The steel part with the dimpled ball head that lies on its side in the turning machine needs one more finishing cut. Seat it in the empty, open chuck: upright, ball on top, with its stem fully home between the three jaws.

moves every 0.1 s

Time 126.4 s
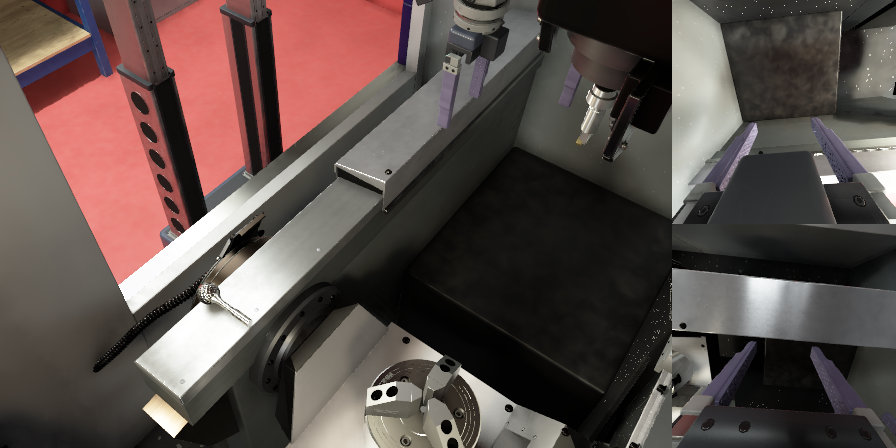C550 R545643431500600500562500578080e525580447 L592643444500600500438500422080e577580464

R499499501 L500499501
R494499496499501499500
R487499489497502498500
R475498478495503496500
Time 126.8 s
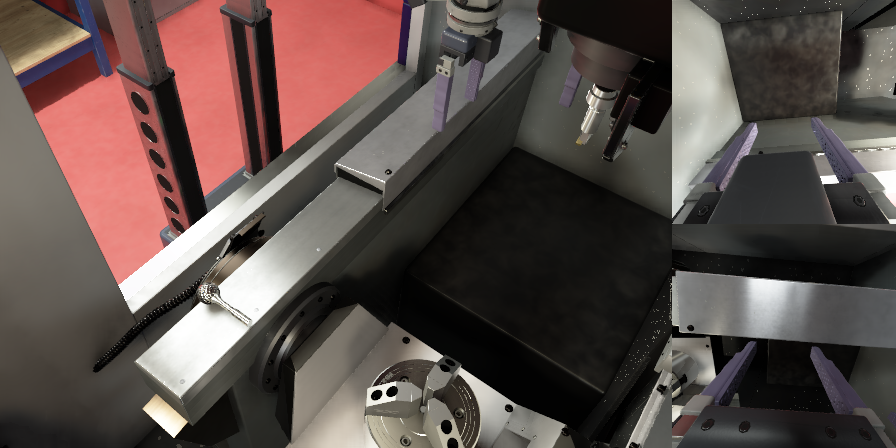C550 R542643428502600498563501577080e522580446 L592643444500600500438500422080e577580464

R464498469493504494500
R457497463492505493500
R456496462492505493500
R456495461492505493500
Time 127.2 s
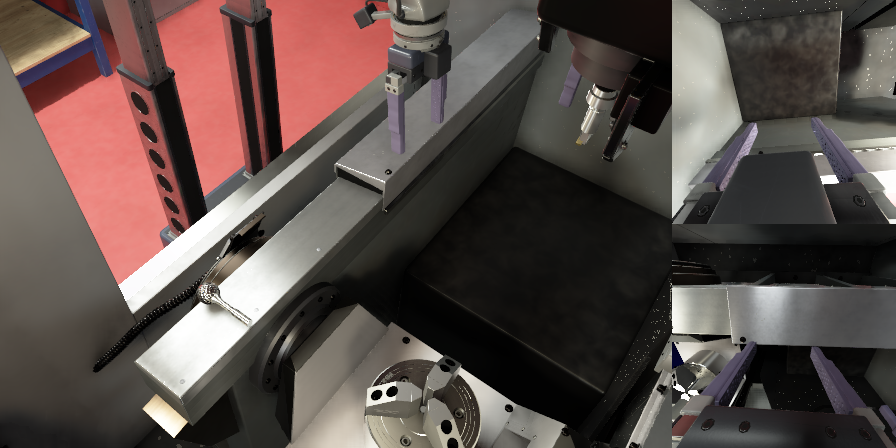C550 R526642414511599488568502573080e505580441 L592643444500600500438500422080e577580464

R456494461491505493500
R456493462491506493500
R456492463491506493500
R456492463492505493500
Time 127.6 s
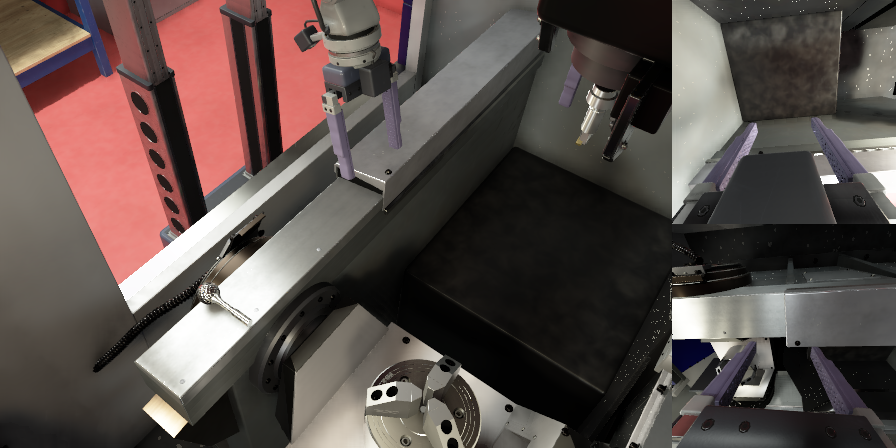C550 R508640399519595476574503567080e486580436 L592643444500600500438500422080e577580464

R455491462492505494500
R455490462492505494500
R455490463491506494500
R455489464491506494500
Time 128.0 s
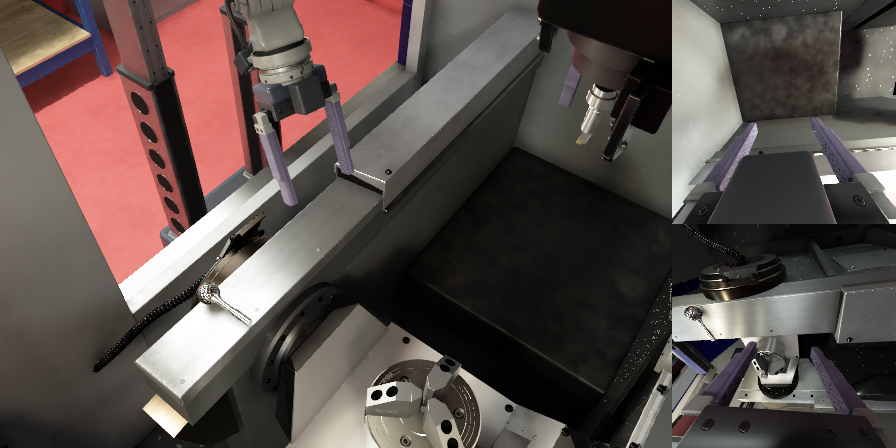C550 R491637383525590464578503562080e468580430 L592643444500600500438500422080e577580464

R455488464492505493500
R454488464492505493500
R454487465492505494500
R457487468492505494500
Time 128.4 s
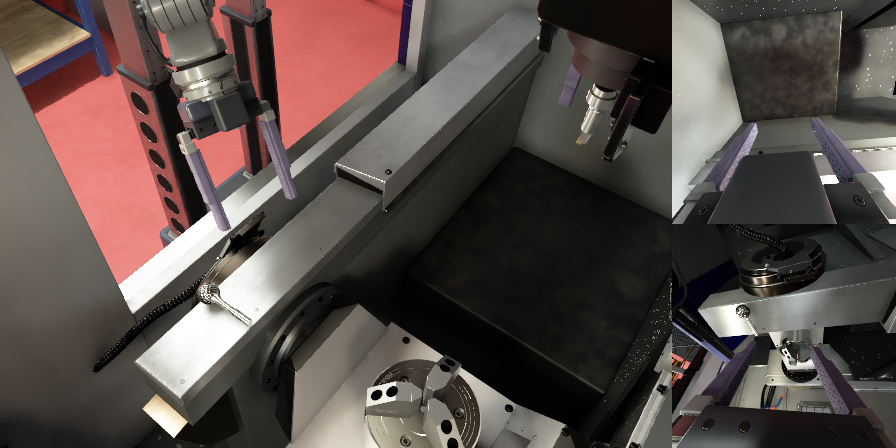C550 R473632369530583453583501556080e451580423 L592643444500600500438500422080e577580464

R461488472493504495500
R468490477494504496500 L500499501
R474491481495503497500
R481493486497502497500
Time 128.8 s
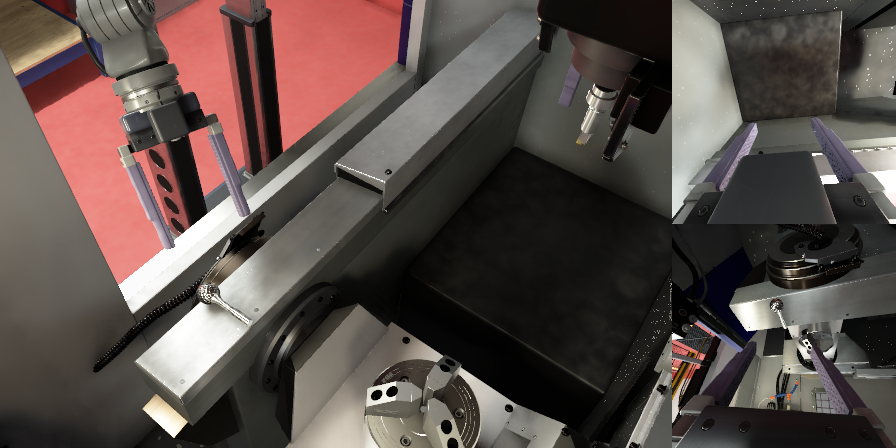C550 R461629360533578446585500553080e439580419 L592643444500600500438500422080e577580464

R487495491498502498500
R493496495
R496497498 L500499501
R499498500499500500500
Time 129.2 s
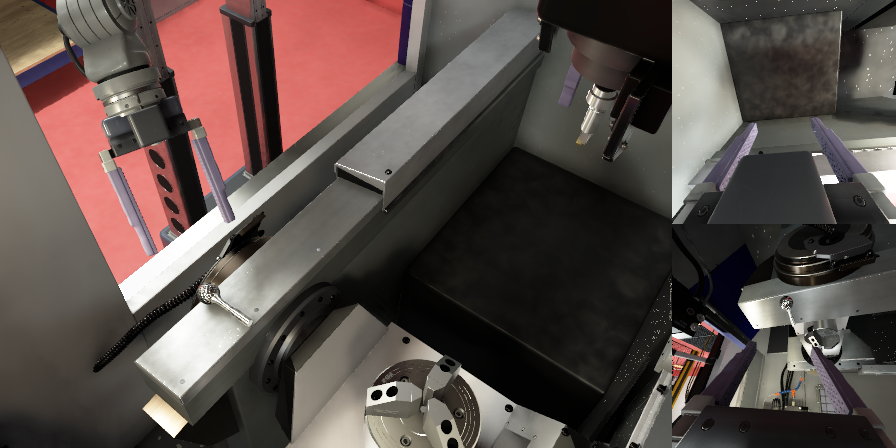C550 R458628357533577445586500551080e435580417 L592643444500600500438500422080e577580464

R500498501
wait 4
R500499502
hold
hold
R501498502
hold
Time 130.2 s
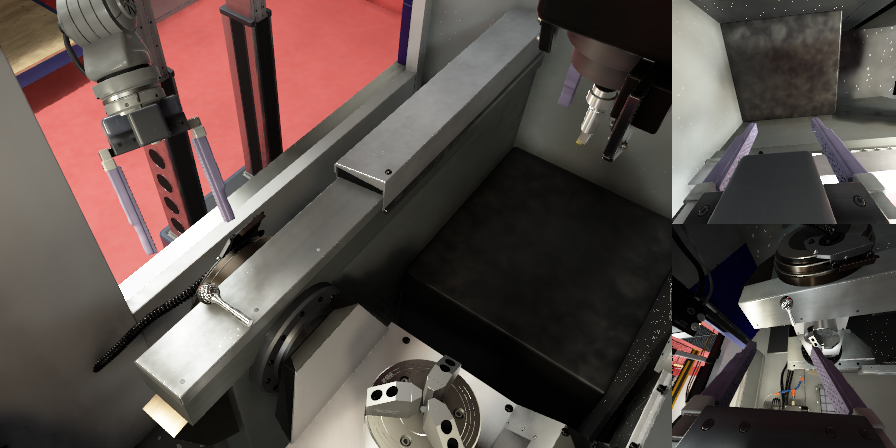C550 R458628358533576445586500552080e435580418 L592643444500600500438500422080e577580464

hold
R500499501 L500500501
R500504501e500505499 L500504501e500505500
R500511501e500512499 L500511501e500512500
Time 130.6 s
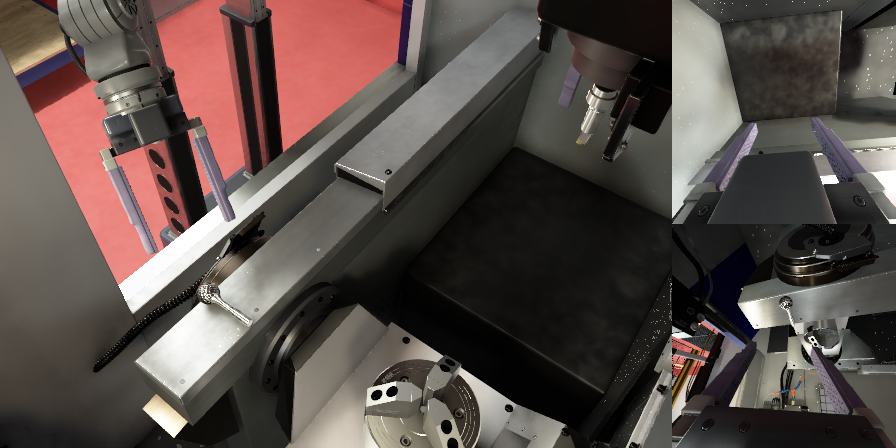C550 R458628358533576444586500552080e435581418 L592643444500600500438500422080e577581464

R500519501e500519499 L500520501e500519500
R500526501e501524497 L500527501e500524500
R500530501e501525496 L500531501e500525500
R500530501e502525496 L501531501e500525500
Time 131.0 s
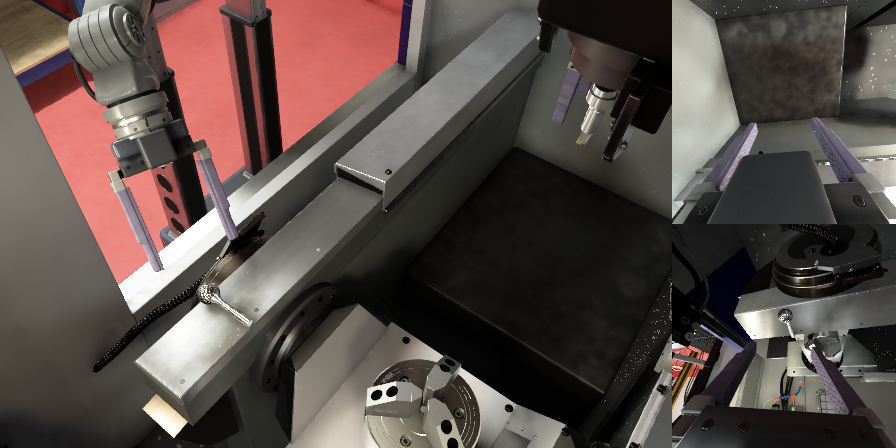C550 R458638358533577445586500551080e436589417 L592652444500600500438500422080e577589464

R501528501e501524498 L501530501e500524500
R501527501e500525499 L501530501e500525500
R500526501e500524500 L500530501e500524500
R500524501e499524501 L500527501e500524500
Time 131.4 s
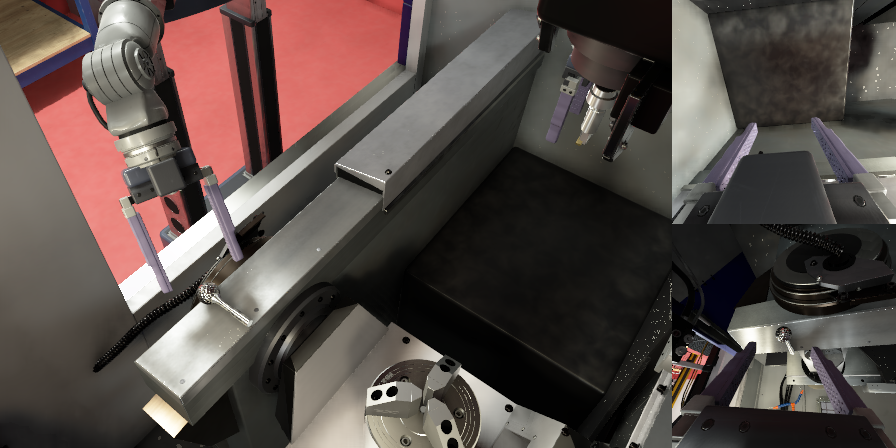C550 R458648358533577446586500552080e436599417 L592662444500600500438500422080e577599464

R500519501e498523503 L500522501e500523500
R500510501e499514502 L500513501e500514500
R500502501
hold
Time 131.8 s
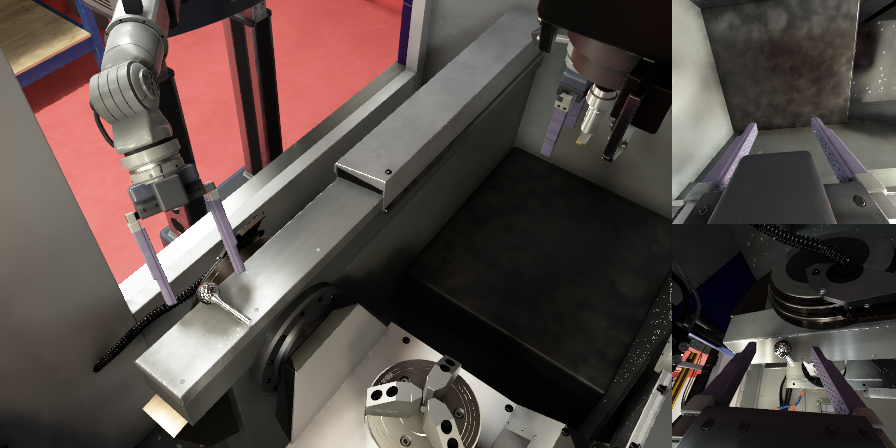C550 R458653358533576444586500552080e435605418 L592668444500600500438500422080e577605464

hold
hold
R500501499501497501489
R500504498503494502479
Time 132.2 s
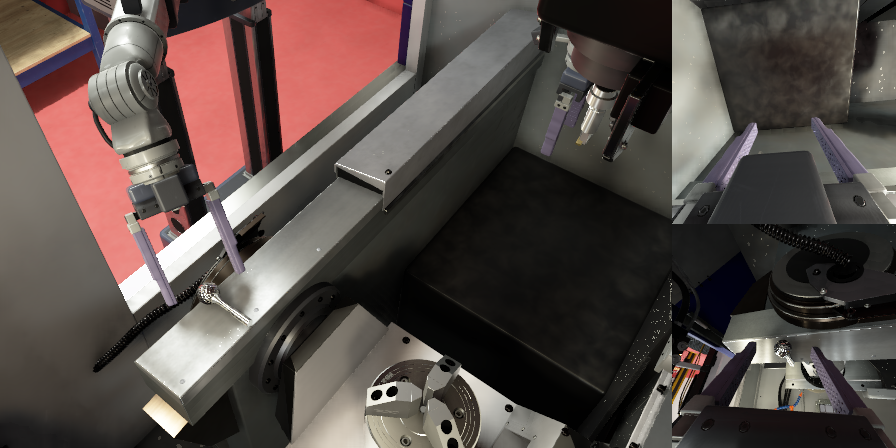C550 R458654357534577446584500553080e435605417 L592668444500600500438500422080e577605464

R501505496504492502500
R503504495503493502468
R503503496502495502500
R502502498502496502500
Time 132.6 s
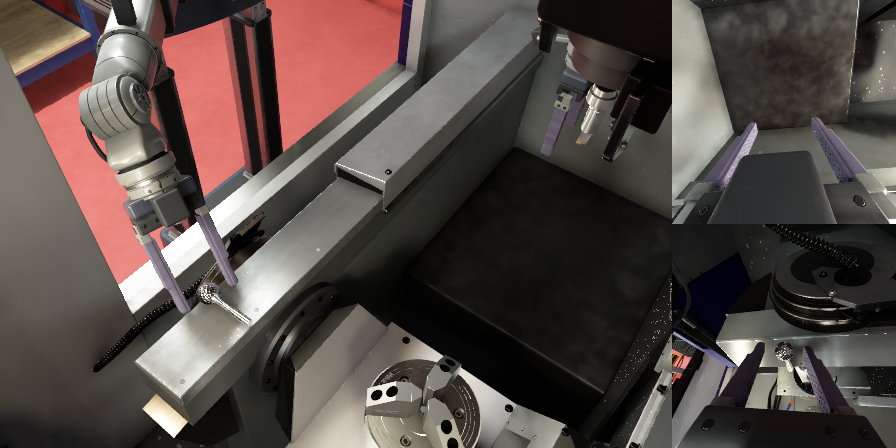C550 R459656355536580452580500561051e435605411 L592668444500600500438500422080e577605464

hold
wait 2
R501498501500500500460
R501498501500500500460
R501498501500500500460
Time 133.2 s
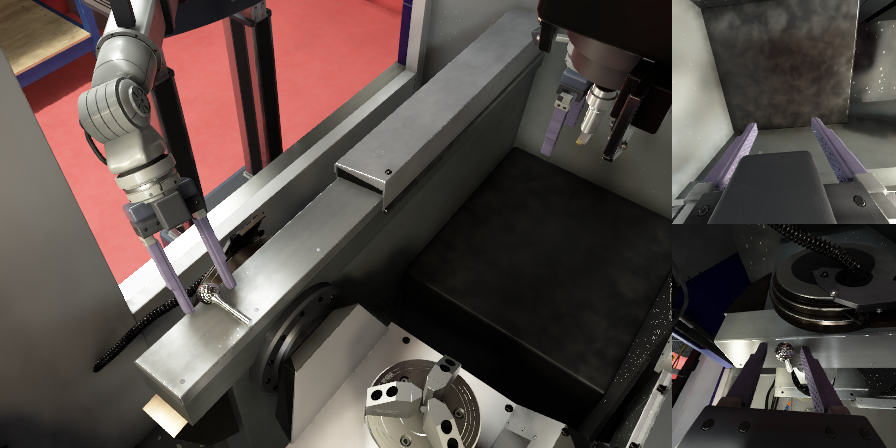C550 R459656355536581453579500562048e435605410 L592668444500600500438500422080e577605464

hold
R500499501500500500460
R500499501500500500464
hold
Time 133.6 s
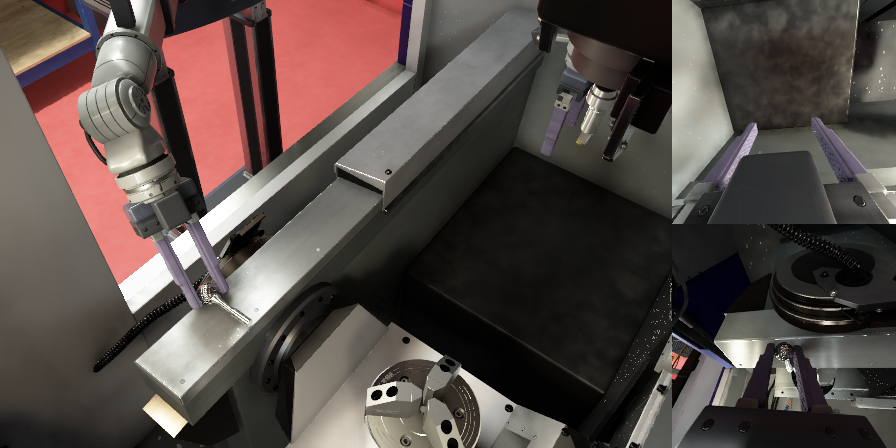C550 R459656355536581453579500562027e435605409 L592668444500600500438500422080e577605464

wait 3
R501494500497500498500
R504490498494499497500
R510483494488497497500
R518479490484493499500
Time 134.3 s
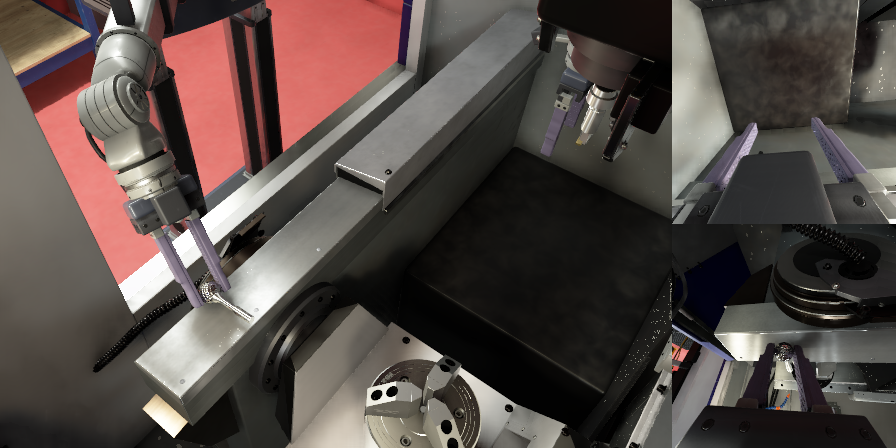C550 R461653354539576448578503563027e435605411 L592668444500600500438500422080e577605464

R528476486479489504500
R536477483476486510500
R539480482476484515500
R539483483478484519500
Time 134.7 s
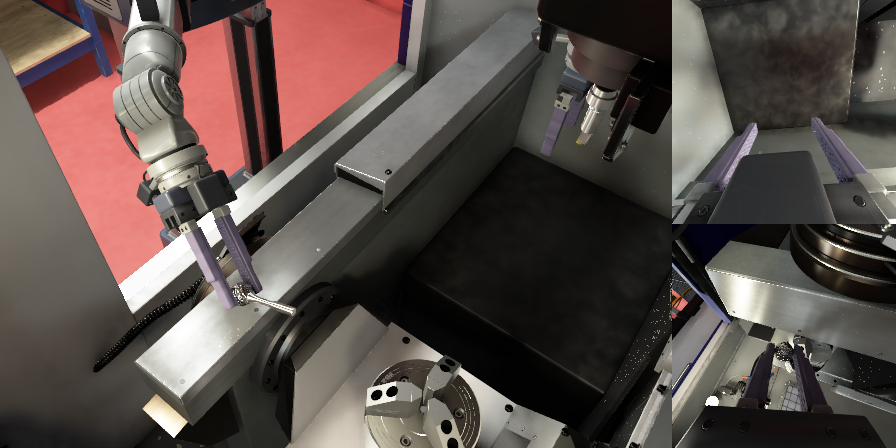C550 R473645347542564435563531571027e443605413 L592668444500600500438500422080e577605464

R537487484480485521500
R536489485481485523500
R535491486482485525500
R534493486483486526500
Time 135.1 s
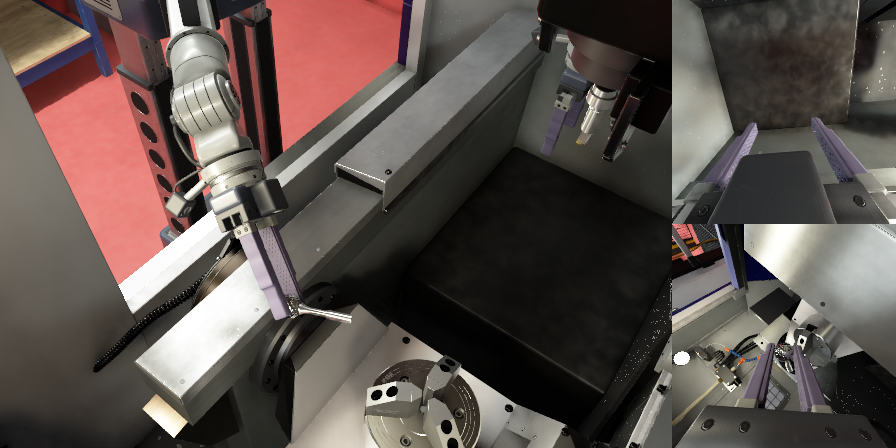C550 R488642341538558428534564569027e458605411 L592668444500600500438500422080e577605464

R533494487485487527500
R531495487486487527500
R529495488487487527500
R528496489488487528500
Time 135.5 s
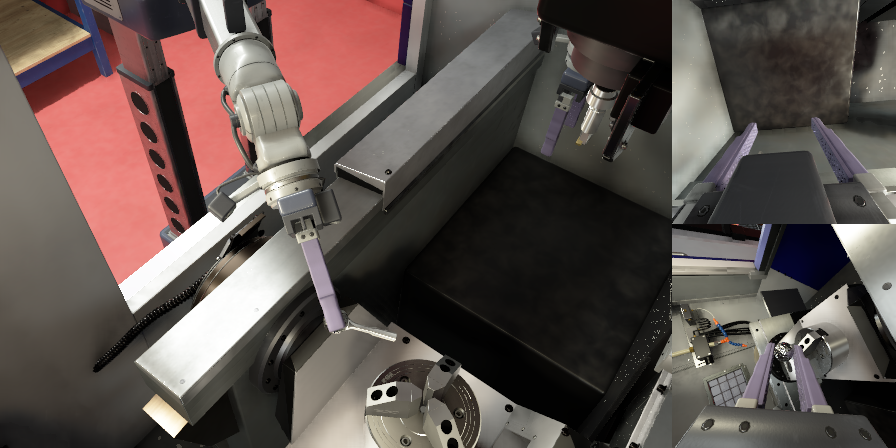C550 R500640335530556423494582557027e472605407 L592668444500600500438500422080e577605464

R527497490489487529500
R526497490490487529500
R525497490491487529500
R524497491492487530500
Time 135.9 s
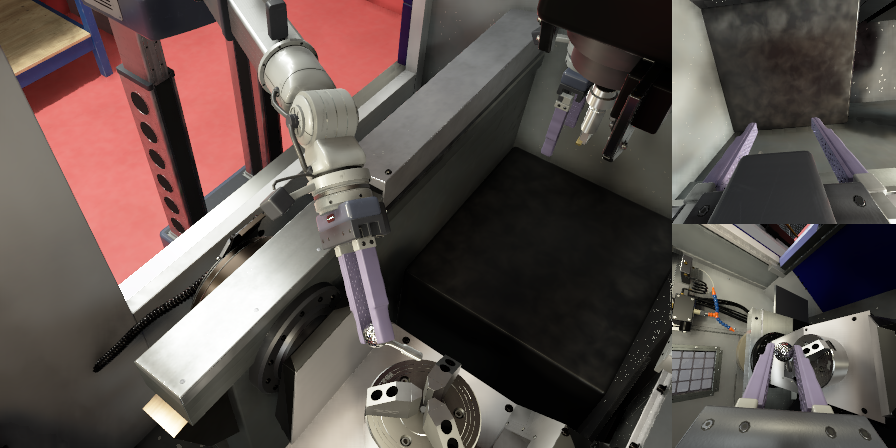C550 R511640331522555420453578540027e486605404 L592668444500600500438500422080e577605464

R523498491492488530500
R521498492493488530500
R519498493495488528500
R515498494496489525500
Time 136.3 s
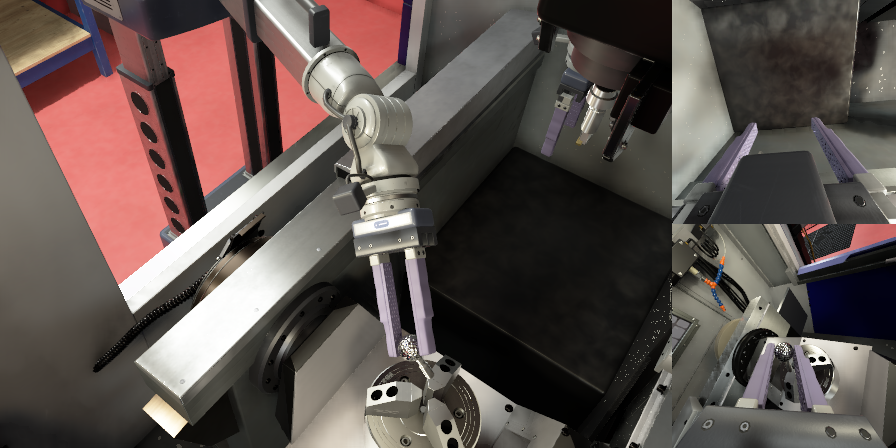C550 R519640327514555418420555523027e498605401 L592668444500600500438500422080e577605464

R513498495497491521500
R510498496497493519500
R507498498498494515500
R505498499499495511500
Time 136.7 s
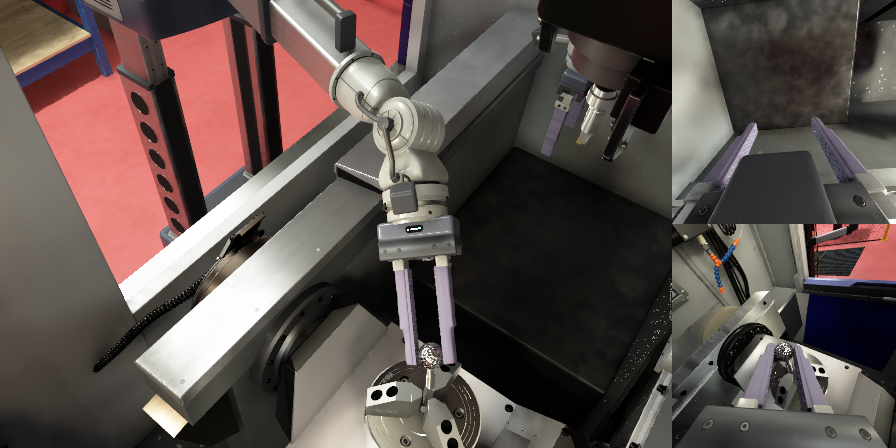C550 R523640325508555417406533512027e505605399 L592668444500600500438500422080e577605464

R504498500499497507500
R502498500499498505500
R501498501
hold
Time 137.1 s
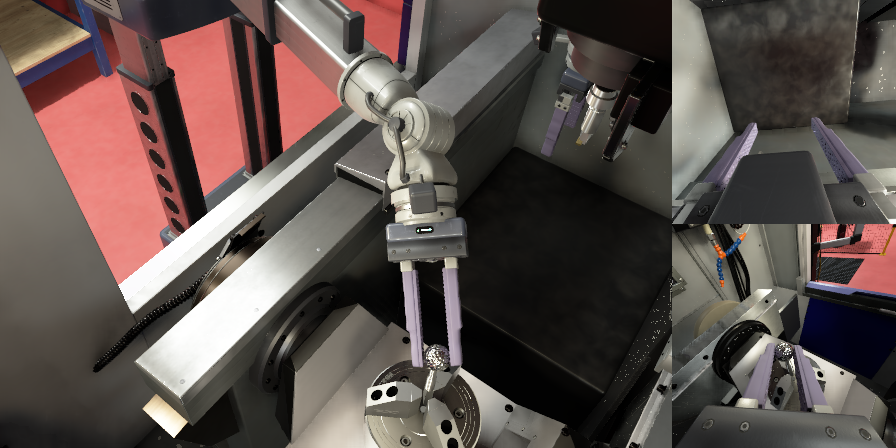C550 R525640325507555417404525509027e507605398 L592668444500600500438500422080e577605464

R500498501500500501500
hold
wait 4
R499498502
hold
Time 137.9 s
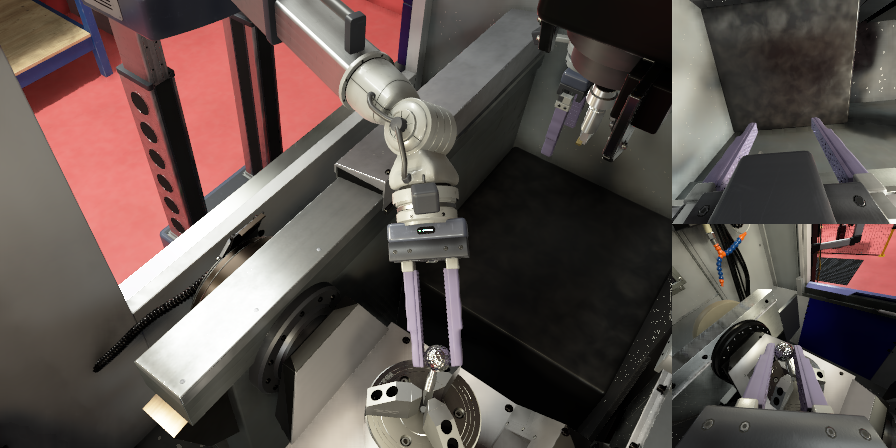C550 R525640325506555417403524509027e507605398 L592668444500600500438500422080e577605464

hold
R499498501
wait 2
R500498501
hold
R500498500
R500498501
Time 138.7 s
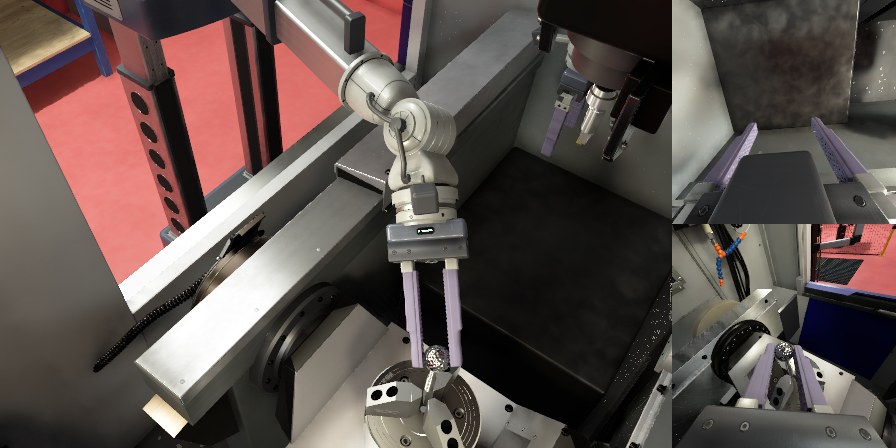C550 R525640324506555417403524509027e507605398 L592668444500600500438500422080e577605464

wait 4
R500498501
hold
R500499501 L500500501
hold
R500500501 L500501501
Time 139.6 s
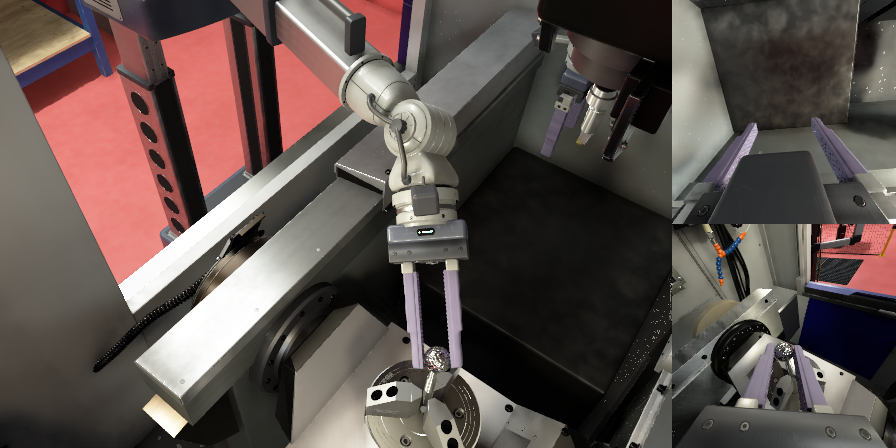C550 R525640324506555417403524509027e507605398 L592668443500600500438500422080e577605464

R499500502 L499501501
R499501502 L499502501
R499501502 L499502501
R500501501 L500502501
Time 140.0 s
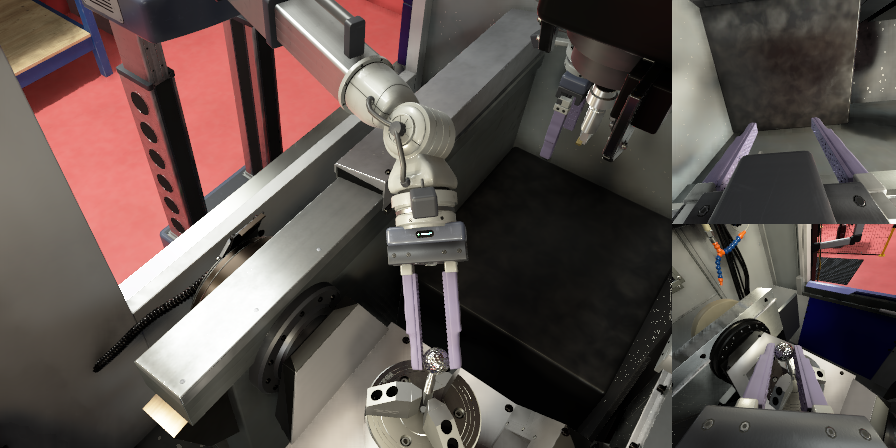C550 R525641324506555417403524509027e507607398 L592670443500600500438500422080e577607464

R500502501 L500502501
R500502501 L500503502
R500502501 L500503502
R500502501 L500503501
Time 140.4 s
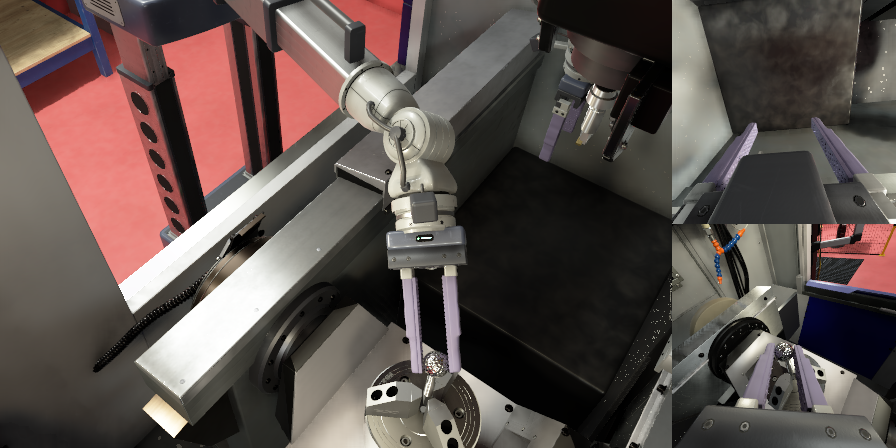C550 R525643324506555417403524509027e507608398 L592671444500600500438500422080e577608464

R499503502 L500504501
R499503502 L499504501
R499503501 L499504501
R500503501 L499504501
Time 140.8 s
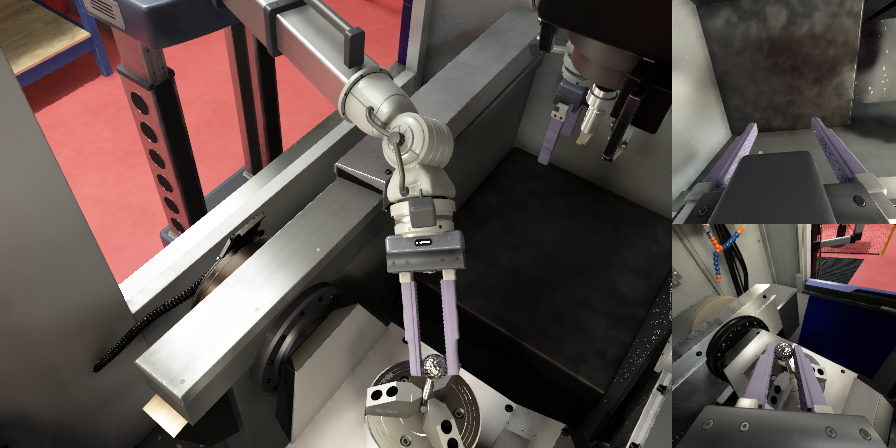C550 R525645324506555417403524509027e507610398 L592673444500600500438500422080e577610464

R500504501 L500505501
R500504502 L500505501
R500504501 L500505501
R500504501 L500504502
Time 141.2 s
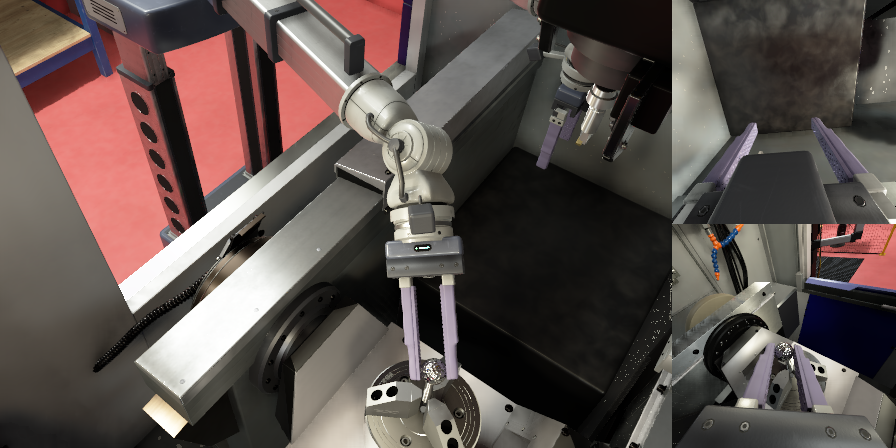C550 R525647324506555417403524509027e507612398 L592675443500600500438500422080e577612464

R500504501 L500505502
R499504502 L500505501
R499504502 L500505501
R499504501 L499504501
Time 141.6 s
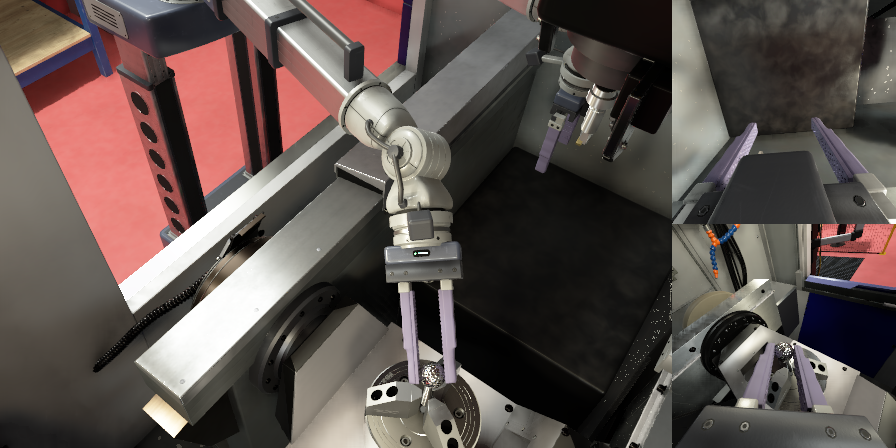C550 R525650324506555417403524509027e507615398 L592678444500600500438500422080e577615464

R500503501 L499504501
R500503501 L499504501
R500503502 L500504501
R500503502 L500504501
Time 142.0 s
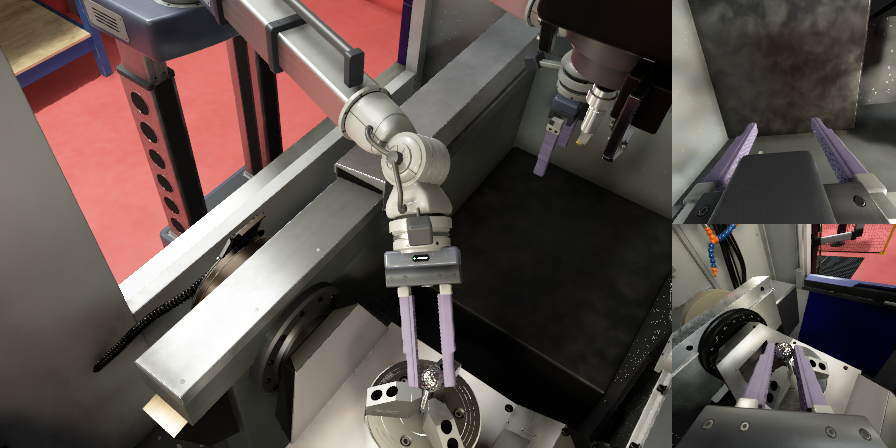C550 R525652324506555417403524509027e507617398 L592680444500600500438500422080e577617464

R500503501 L500504501
R499503501 L500504501
R499502501 L500503501
R499502502 L500503501
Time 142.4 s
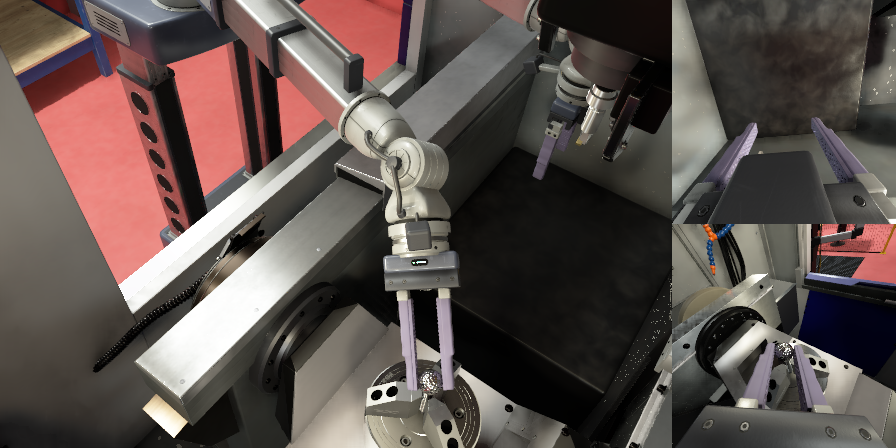C550 R525653324506555417403524509027e507619398 L592682443500600500438500422080e577619464

R500502501 L500502501
R500502501 L500502501
R500501501 L499502501
R500498501 L500498501
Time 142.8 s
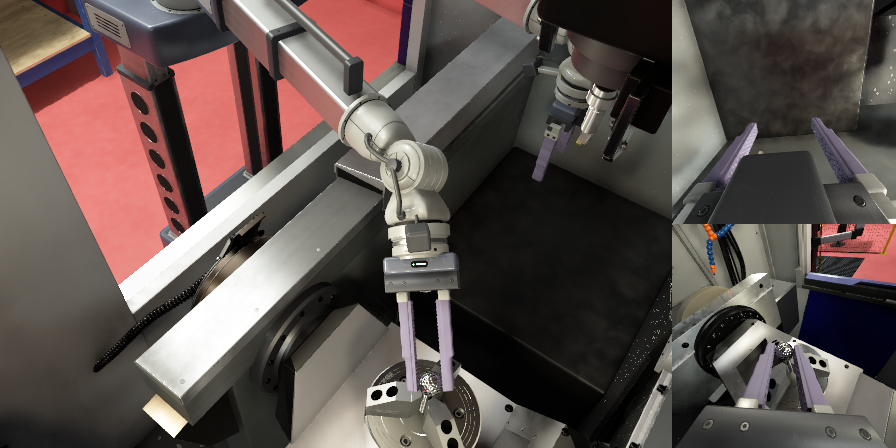C550 R525654324506554416403525509027e507620398 L592683444500600500438500422080e577620463

hold
hold
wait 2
R499498501500500500521
hold
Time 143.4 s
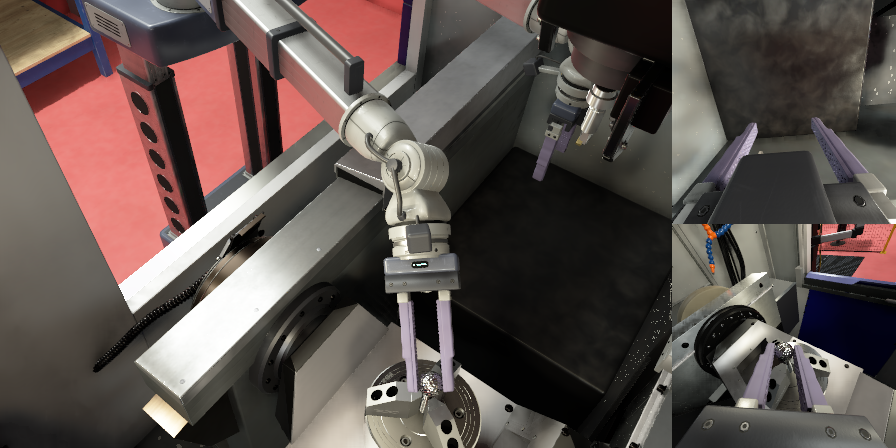C550 R525654324506555417403524509027e507620398 L592682443500600500438500422080e577620464

hold
hold
hold
hold
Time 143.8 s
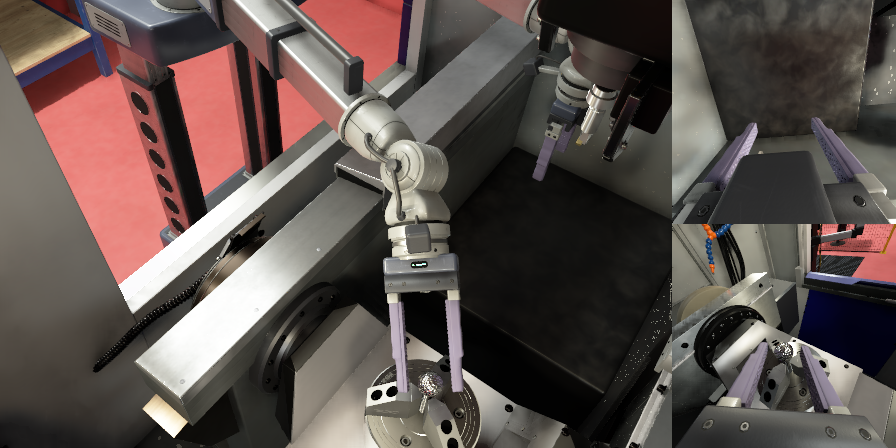C550 R525654324506555417403524509048e507620398 L592682443500600500438500422080e577620464

R500498503499500500506
R499495507498500500500
R499491514496500500505
R496486522493500499500
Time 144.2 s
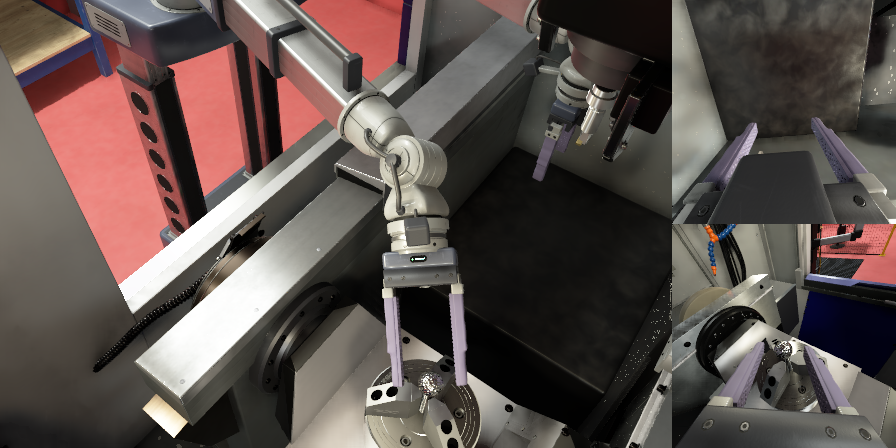C550 R524653326506553415403524508059e507620401 L592682443500600500438500422080e577620463

R494482530491500499505
R490479538490500499500
R488478543489500499506
R485477544489500500500
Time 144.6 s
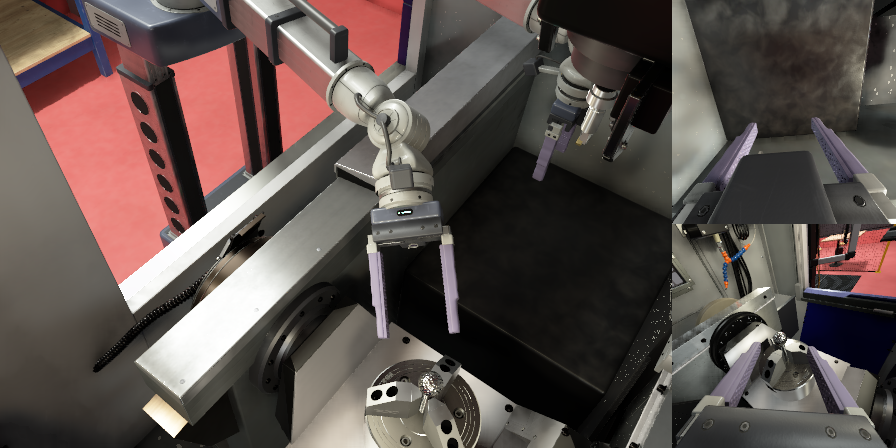C550 R521646340507542410404527505070e502620417 L592682444500600500438500422080e577620463

R483478543490500500505
R484481539491500499500
R485484533493500499505
R489488525495500500500
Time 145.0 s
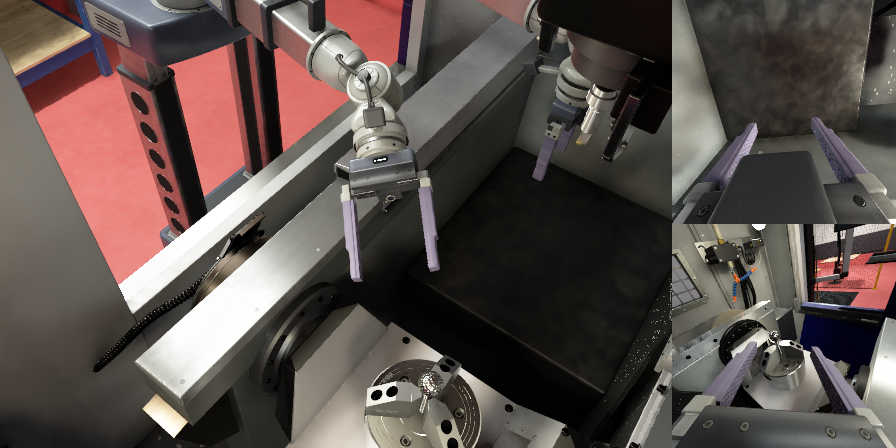C550 R515639355507531405404528502079e495620434 L592682444500600500438500422080e577620463

R492492517496500500500
R496495509
hold
hold
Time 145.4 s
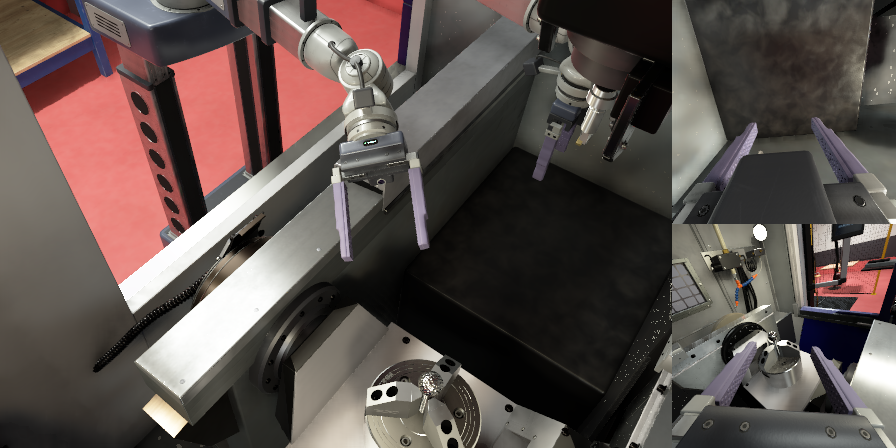C550 R513637359507528404404528501079e493620439 L592682444500600500438500422080e577620463

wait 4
R500499500
hold
hold
hold
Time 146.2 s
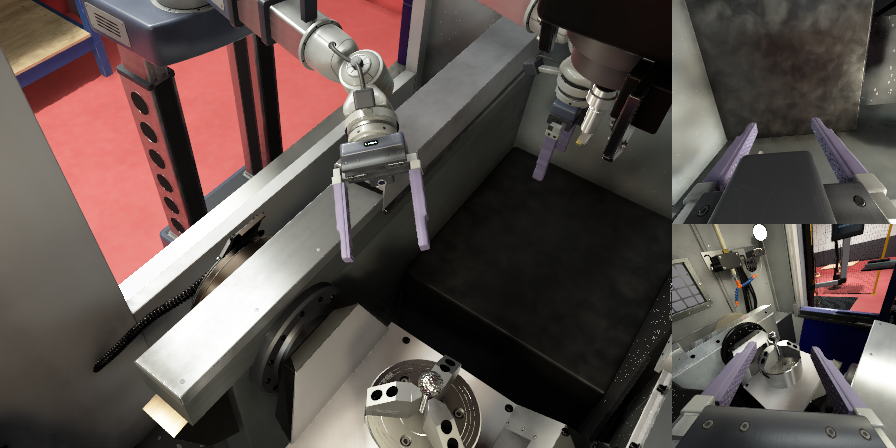C550 R513637359507528404404528501079e493620439 L592682444500600500438500422080e577620464

hold
hold
hold
hold
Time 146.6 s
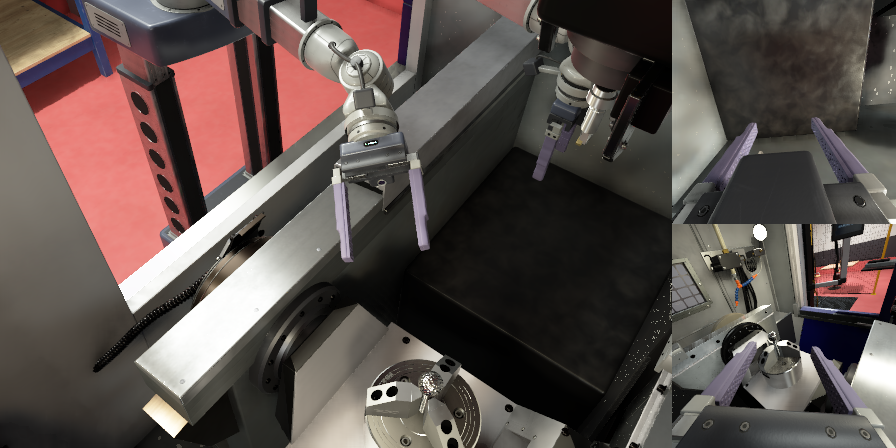C550 R513637359507528404404528501079e493620439 L592682444500600500438500422080e577620464

hold
hold
hold
hold
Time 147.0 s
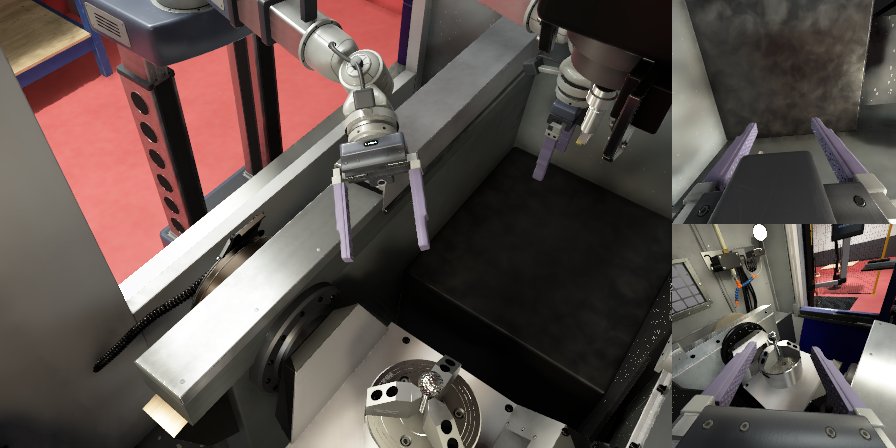C550 R513637359507528404404528501079e493620439 L592682444500600500438500422080e577620464

done
